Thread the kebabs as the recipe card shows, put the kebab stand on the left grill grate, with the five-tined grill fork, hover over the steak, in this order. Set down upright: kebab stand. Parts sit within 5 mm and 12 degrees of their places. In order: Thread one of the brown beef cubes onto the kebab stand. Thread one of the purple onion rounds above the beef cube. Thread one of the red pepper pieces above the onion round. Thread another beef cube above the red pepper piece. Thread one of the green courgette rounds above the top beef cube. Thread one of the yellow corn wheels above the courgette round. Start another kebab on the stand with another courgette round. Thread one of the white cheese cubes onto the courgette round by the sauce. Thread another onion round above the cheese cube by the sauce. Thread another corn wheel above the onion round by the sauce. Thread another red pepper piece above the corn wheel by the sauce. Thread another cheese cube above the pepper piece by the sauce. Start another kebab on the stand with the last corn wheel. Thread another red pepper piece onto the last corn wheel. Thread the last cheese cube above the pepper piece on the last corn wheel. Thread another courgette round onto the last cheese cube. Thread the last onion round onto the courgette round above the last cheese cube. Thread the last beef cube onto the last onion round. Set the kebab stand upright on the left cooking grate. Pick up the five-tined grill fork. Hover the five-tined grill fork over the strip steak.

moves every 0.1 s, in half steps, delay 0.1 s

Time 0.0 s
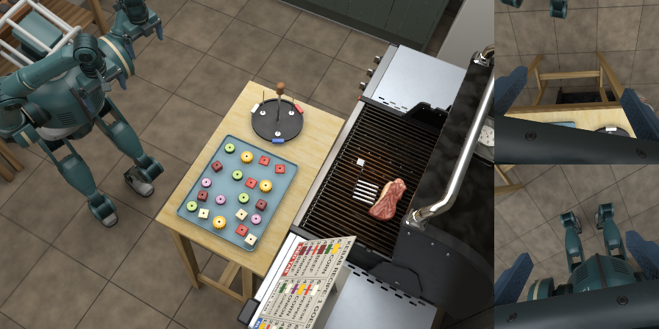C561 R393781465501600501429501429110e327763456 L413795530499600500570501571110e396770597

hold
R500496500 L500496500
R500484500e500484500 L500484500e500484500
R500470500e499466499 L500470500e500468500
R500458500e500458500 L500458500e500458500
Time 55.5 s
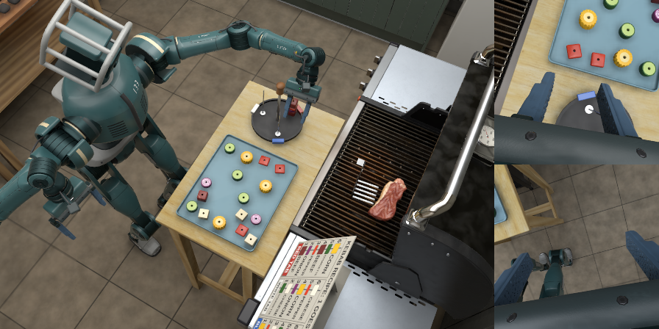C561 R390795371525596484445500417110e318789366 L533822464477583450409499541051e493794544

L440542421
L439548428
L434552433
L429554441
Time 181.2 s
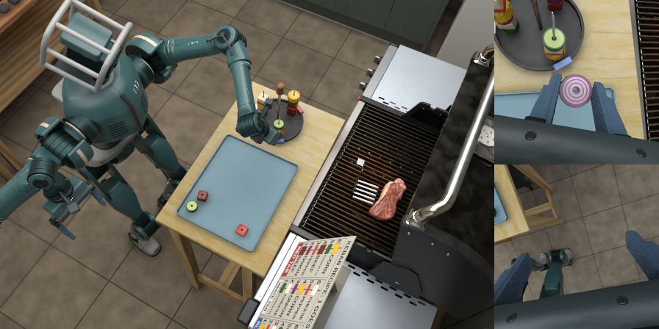C561 R390795371525596484445500417110e318789366 L523824468537581545577500436036e486769518

L500482552501484499500
L499488535500490500500
L499492518500494500500
L500498506
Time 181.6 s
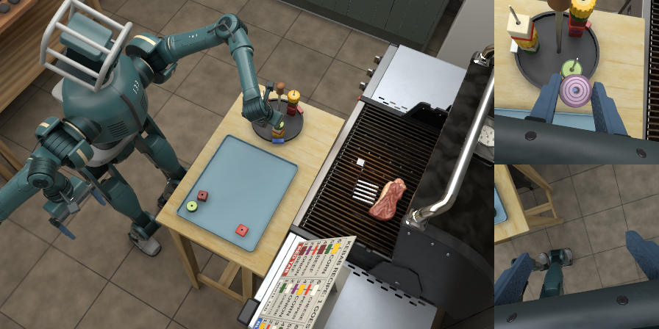C561 R390795371525596484445500417110e318789366 L523821479532581549584500445036e486767525

hold
hold
L510500515
L520500531
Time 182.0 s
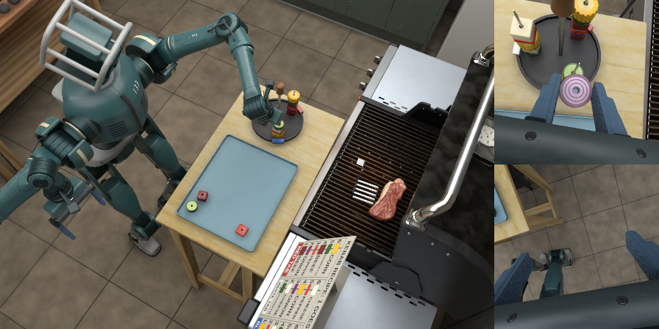C561 R390795371525596484445500417110e318789366 L524821481532581549584500445036e486768526

L523500536e499498527
L520502531
L512506520
L506514508
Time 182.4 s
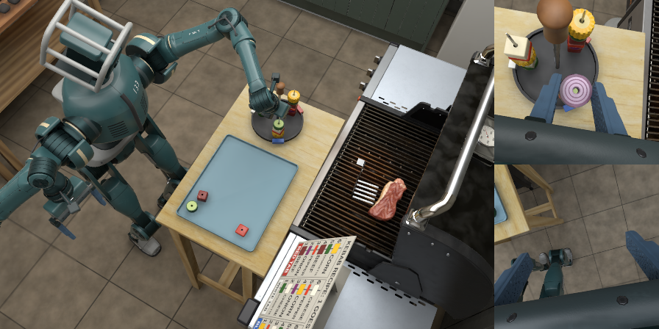C561 R390795371525596484445500417110e318789366 L528821487532581549584500445036e486768531

L503520503
L500526500
L500530500
L500536500
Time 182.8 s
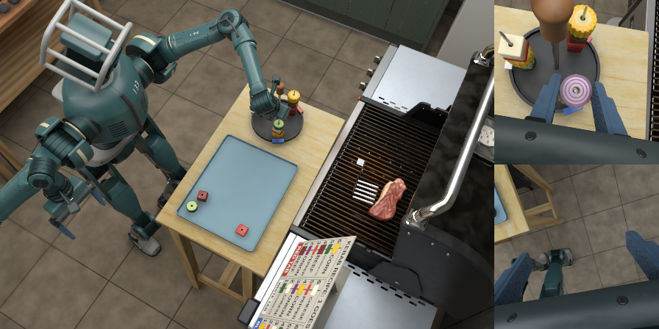C561 R390795371525596484445500417110e318789366 L528827487532581549584500445036e488770531

L500546500
L500554500
L500552500
L500542500
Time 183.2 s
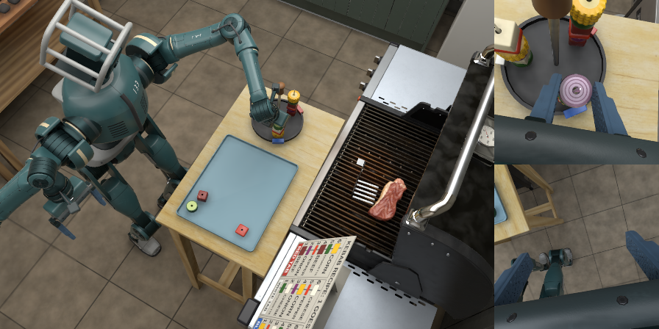C561 R390795371525596484445500417110e318789366 L528839487532581549584500445036e490775530

L500528500
L500518500
L500508500
hold
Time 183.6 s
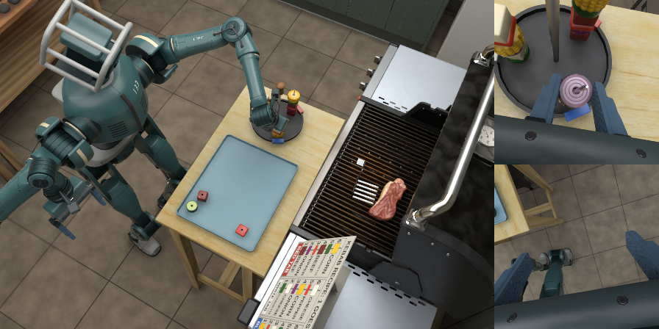C561 R390795371525596484445500417110e318789366 L528842487532581549584500445036e490777530

hold
L500500500500500500511
hold
hold
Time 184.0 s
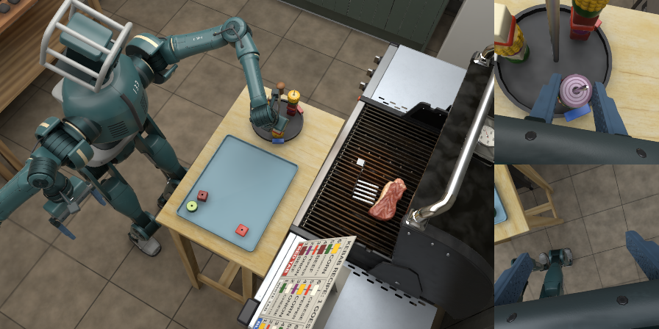C561 R390795371525596484445500417110e318789366 L528842487532581549583500445047e490777530

hold
L496494493
L490486485
L482478472500502500500
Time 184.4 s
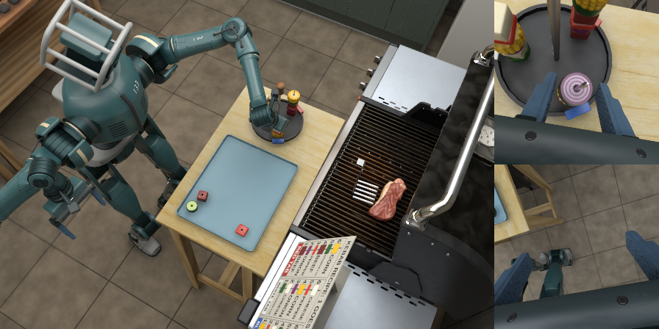C561 R390795371525596484445500417110e318789366 L527840485532581549583500445047e490776529

L472474460500508500500
L459482447500516500500e491480466
L445498436500526500500
L439510433501532501500
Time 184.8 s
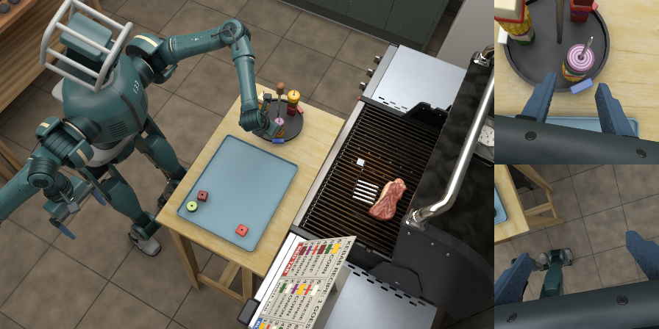C561 R390795371525596484445500417110e318789366 L516838473539581544574501433047e488772522

L442514436501534501500
L445514439500536500500
L446514440499536501500
L448512442499536501500
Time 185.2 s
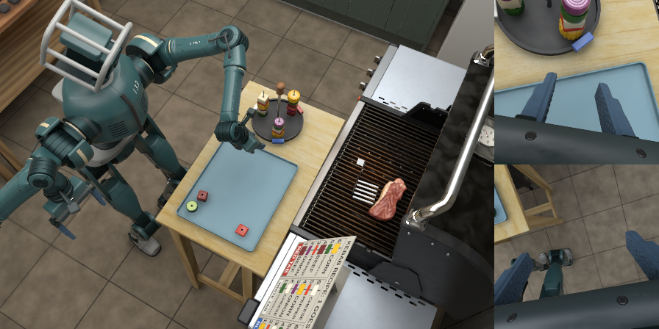C561 R390795371525596484445500417110e318789366 L504841459549581532553501415047e487772514

L448514444500536500500
L448514444500536500500
L449514443499536501500e487496462
L448514444499534501500
